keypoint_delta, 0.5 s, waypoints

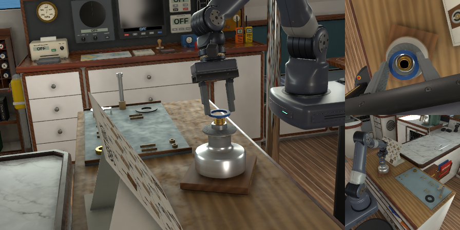R 101 322 1048, 8 94 -33, -97 0 -24, 53. Base. Camera 1368, -2 30 95, 100 6 0

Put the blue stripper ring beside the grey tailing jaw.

R500520501493500498505500501 B500500500
